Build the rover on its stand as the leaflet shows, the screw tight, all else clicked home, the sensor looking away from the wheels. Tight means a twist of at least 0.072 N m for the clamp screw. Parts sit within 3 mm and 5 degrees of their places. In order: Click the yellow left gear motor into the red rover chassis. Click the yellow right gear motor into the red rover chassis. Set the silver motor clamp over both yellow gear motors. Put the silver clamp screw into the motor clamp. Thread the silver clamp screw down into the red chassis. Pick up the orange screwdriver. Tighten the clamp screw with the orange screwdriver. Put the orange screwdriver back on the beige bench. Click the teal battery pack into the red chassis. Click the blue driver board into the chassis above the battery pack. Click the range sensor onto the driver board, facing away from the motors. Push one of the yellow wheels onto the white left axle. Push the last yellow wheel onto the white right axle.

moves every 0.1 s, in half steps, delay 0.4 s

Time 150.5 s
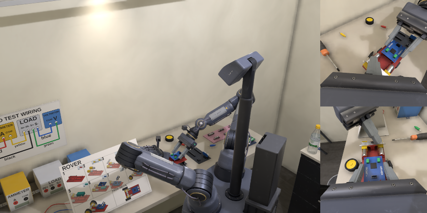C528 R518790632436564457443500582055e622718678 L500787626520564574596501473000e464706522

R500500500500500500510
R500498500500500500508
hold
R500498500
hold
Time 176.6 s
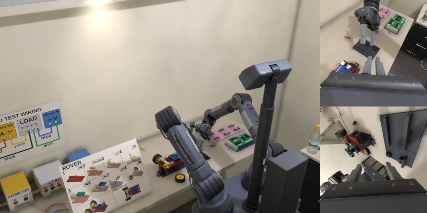C528 R553790654460549422562577516068e609711649 L548773630532570563590497457017e506676543

L481522479492462503500
L483522480492464503500
L481520479494462504500
L482520477496462505500
L481520479498462506500
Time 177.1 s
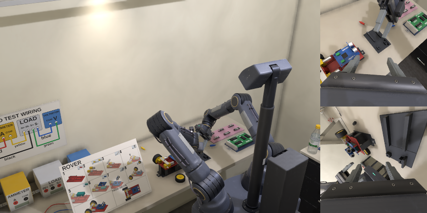C528 R553790654460549422562577516068e609711649 L543779625509577563599497490078e497682544

L481520479498462506500
L482520477500462504500
L482520477500464504500
L482520477502462505500
L481518479504462506500e512526549
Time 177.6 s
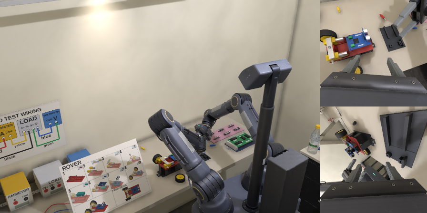C528 R553790654460549422562577516068e609711649 L537785619482579558596501528078e499686554

L482518477506462507500
L482518477506464507500
L482518477507464509500
L482518477509462510500
L482516477509464508500
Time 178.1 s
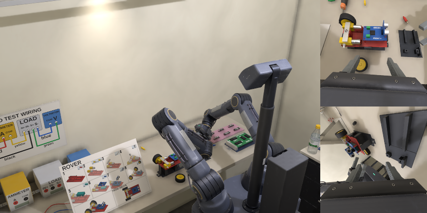C528 R553790654460549422562577516068e609711649 L531791614460577550580503559078e503691566

L482516475509464508500
L482516475511466509500
L483516478511468509500e519538536
L490510487508480508500e505526524
Le502512510
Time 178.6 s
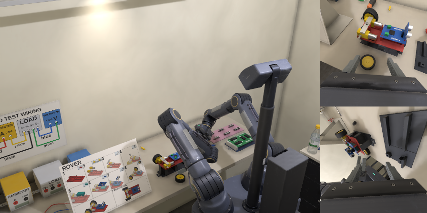C528 R553790654460549422562577516068e609711649 L526796608439569539556503583078e509698578

hold
hold
hold
hold
L491526501501498498500
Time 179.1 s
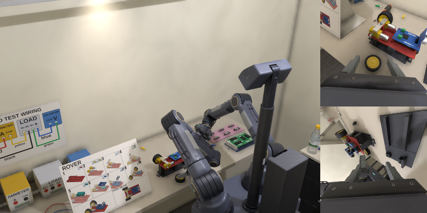C528 R553790654460549422562577516068e609711649 L524798605430564533543500591078e512703583

L483550504499498497500
L486554503
L496538500
L501520498
hold
hold
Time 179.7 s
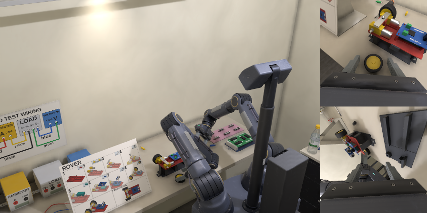C528 R553790654460549422562577516068e609711649 L522806606431565532542500591078e511709586

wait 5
L501498498500500500460
L501498498500500500460
L501498498502500501460
hold
L499498497500500500500
L499498497500500500460
L499498497500500500490
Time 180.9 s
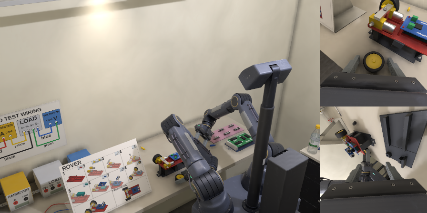C528 R553790654460549422562577516068e609711649 L522809606431565532542500591078e512711588

L501500498500500500490
R492488492506498507460 L501490498500500500490
R477472484514492519460 L501472498
R464458478519488528460 L500458496505496498500e488470477
R460456476521488528500 L498454495511490494500
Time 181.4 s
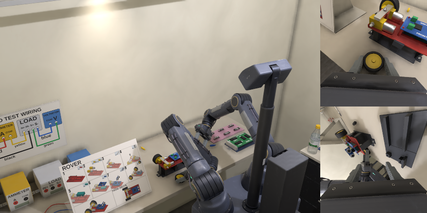C528 R553790654460549422562577516068e609711649 L522809606431565532542500591056e512711587

R458458476522488529460 L494458498518482493500
R461462475522488529460 L495462496524478490500
R461466475522488529500 L495466496524476489500
R460470476523488527500 L493468495525474487500
R460474476523488527500 L493472495526474489500
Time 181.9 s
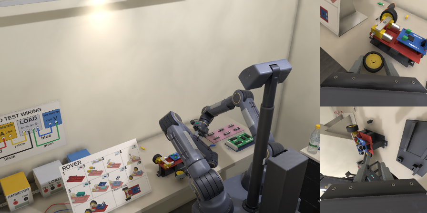C528 R545782649457551426544584532032e610705646 L521800606431565532537494593056e510705583

R461476475523486527500 L495474496526474489500
R462478477525486528500 L495476496526474489500e484490480
R462482477526486526500 L495478496527476488500e483492480
R461486475526486526500 L493480495527476488500
R461490475525486524500 L495480496526476489500
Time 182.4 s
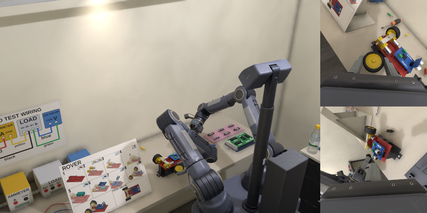C528 R533774643451555432514582556000e611696640 L520791605431565531511467594056e506698576

R462492477525486524500 L495484496526474489500
R462494477527486524500 L495486496526474489500
R462498477527484523500 L495486496524476489500
R463502475527484523500 L495488496524476489500
R461506475527484523500 L495490496527474488500
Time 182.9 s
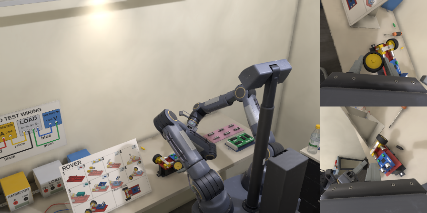C528 R522771637446558439488567574000e610693638 L518786604431565531485445582056e503696571

R460510476526484522500 L495492496527474488500e487504490
R460512476528484521500 L495494496526474489500
R460516476528484521500 L493498495526476489500
R461518475529484519500 L496498494527476488500
R463524475529484519500 L496500494527474488500
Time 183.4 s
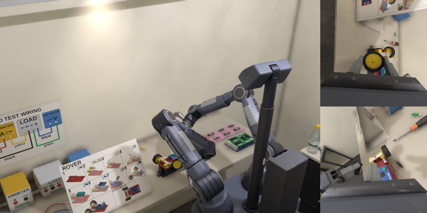C528 R512772631442560445464542584000e606694636 L517784604431565531461430560056e501694567

R464526476527484518500 L495502496526474489500
R469528480523486516500 L495504496526474489500
R476532485519488512500 L495504496526474489500
R485538489512492507500 L497506497526476489500
R492538494507496503500 L495510496527476488500e484518502
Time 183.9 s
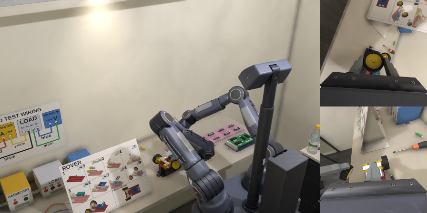C528 R502777625440563452448514584000e602696636 L515784603431565530444425534056e499695566

R497528497 L495512496527474488500e484520502
R499518497501502498500 L495512496526474489500e487520505
R502514496502502496500 L496514494524476489500
R502518496 L496518494524476489500
L495520496526474489500
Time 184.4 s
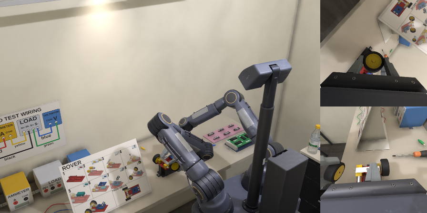C528 R497786622438564455440500580000e596702638 L514786602431566530431427501056e497698567

R504518500 L494520498524476489500
L496518498522478490500
L492516503521482492500
L486514513518484494500
L485510515510488496500
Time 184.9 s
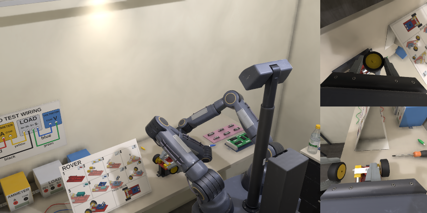C528 R496787622438564455441499581000e595703638 L512791601431566530428440465056e493704569

hold
L499498502503500499500
L501498498
hold
hold
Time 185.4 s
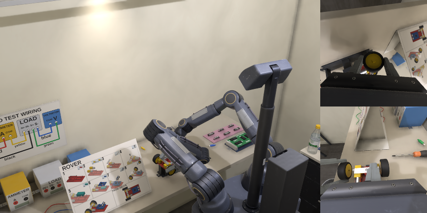C528 R496787622438564455441499581000e595703638 L509795603431566529431449449056e491708569

L497500503
L495500507500502500500
L495500507
L495498507
L495498507
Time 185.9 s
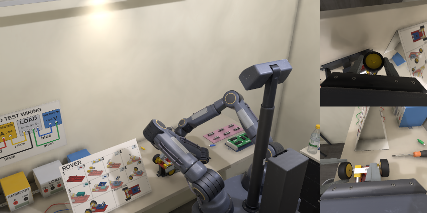C528 R496787622438564455441499581000e595703638 L509795604431566530430450449056e491708569

L495498507
L495500507
L495498507
L494498508
hold
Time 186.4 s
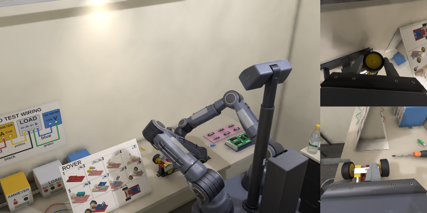C528 R496787622438564455441499581000e595703638 L508795605431566530430450449056e490708568

hold
hold
L497498501
L496500500
L495502502
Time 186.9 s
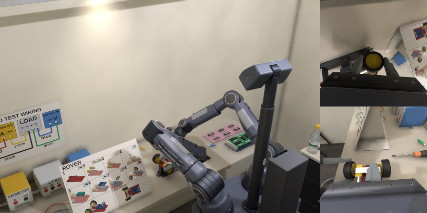C528 R496787622438564455441499581000e595703638 L507795606431566530430450449056e490707568

L497502503
L500502504e497510503
L501502507
L501498507500500500500
L501494507
hold
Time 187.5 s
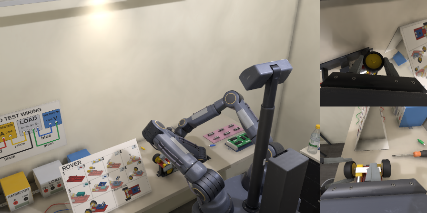C528 R496787622438564455441499581000e595703638 L507795606431566530430450449056e490708567

L498492506
L494494504
hold
L493498501
L493500501
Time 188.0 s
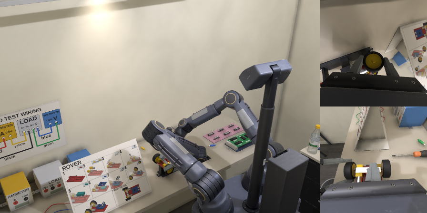C528 R496787622438564455441499581000e595703638 L507795607431567529430450450056e490708567

L495500502
L498500504
L500500504
hold
hold
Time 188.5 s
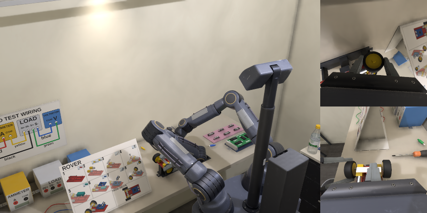C528 R496787622438564455441499581000e595703638 L506795607431566530430450450056e489708567

L495500502
L492500499
L493504501
L497506503
L501506507
L505502509
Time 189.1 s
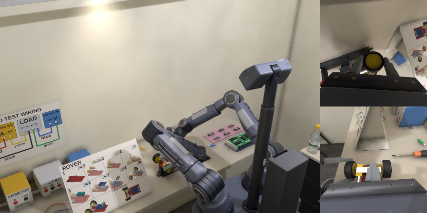C528 R496787622438564455441499581000e595703638 L506795607431566530430450450056e489708567

L504498510
L502492510
L501490509
L496488505
L492490503
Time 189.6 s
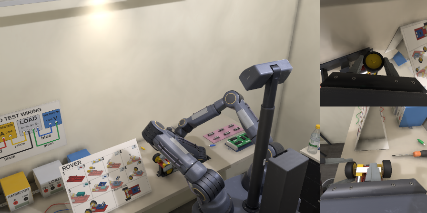C528 R496787622438564455441499581000e595703638 L507796607431566529430450449056e490709568

L488494502
L487500501
L487504501
L493506506
L503504503
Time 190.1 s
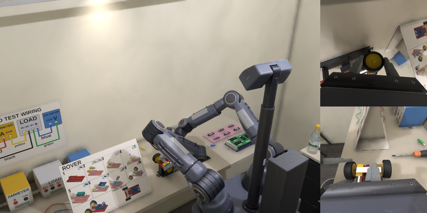C528 R496787622438564455441499581000e595703638 L507794607432567530429450450056e490707567

hold
hold
L501502503
L497500503
hold
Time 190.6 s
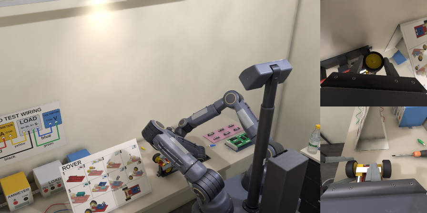C528 R496787623438564455441499581000e595703638 L505794608430565530430449449056e490707567

hold
L497502507502508501500
L495502511504516502500
L495504513504514502500
L490504518
L489506521504504502500
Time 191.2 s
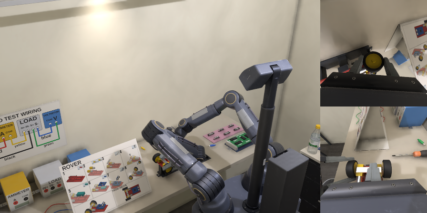C528 R496787622438564455441499581000e595703638 L505794608431566530430450450056e489707566

L485508524
L485508524
hold
hold
L491506516
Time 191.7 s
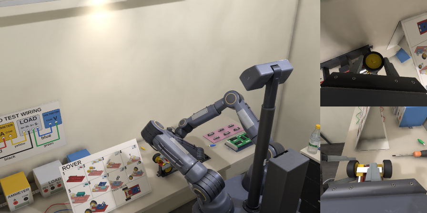C528 R497787622438565456441499581000e595703638 L505794608433565536427449455056e489706565

L494504508503500499500e494506498
L500502500501498498500e494506498
L504500495499496497500
L504500495
L504500495
hold
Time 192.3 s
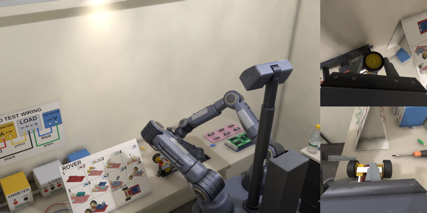C528 R496787622438565456441499581000e595703638 L505794608433565536426449455056e488706564

hold
L502500496501498498512
L501500498
L500500500
hold
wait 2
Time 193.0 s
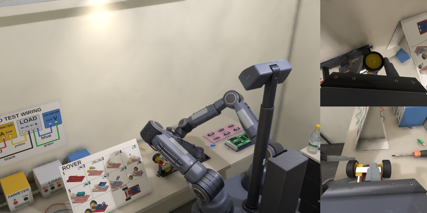C528 R496787623438564455441499581000e595703638 L505794608433566535426449455056e488706564

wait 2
R505504498501500498500 L514492478
R509488499498500499500 L521480457500500500522
R507460499 L503460447
R510434502500500500540 L477444447
R529424514500500500540 L451434447
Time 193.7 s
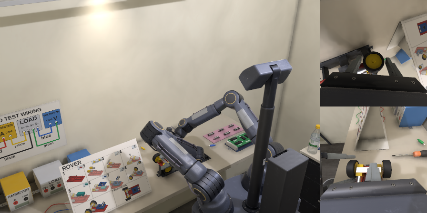C528 R496787622438564455441499581000e596703638 L505794608433566535427450454068e488706564

R548428529500498500540 L435430448e504420354
R563432540500500500540 L428428450e528416338
R567436542500500500540 L434436455e558422353
R570434545500500500540 L460458472
R563440540500498500540 L489484491
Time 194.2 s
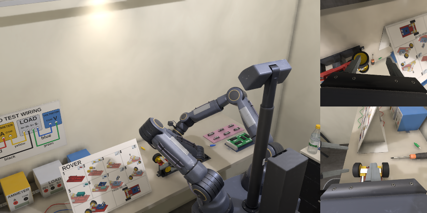C528 R501774625438564455441500581000e604693635 L500781594434566535426450454086e489689539

R541462526500500500540
R514488508500500500532 L500500500502500501500
R501500498 L501500498
R501500498
hold
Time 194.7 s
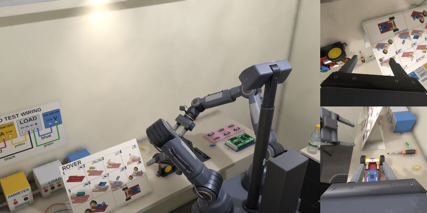C528 R516758635438564455441500581058e616685632 L489770587434566535426450455090e498677519

hold
hold
R503498499
hold
hold
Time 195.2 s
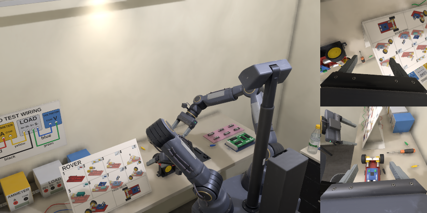C528 R518757636438564455441500581090e618685632 L488771587433566535427450454090e497678519

R503500499
hold
hold
hold
hold
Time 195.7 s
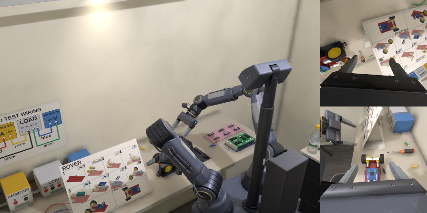C528 R518756636438564455441500581090e618684632 L488771587433566535427450454090e497678519

done
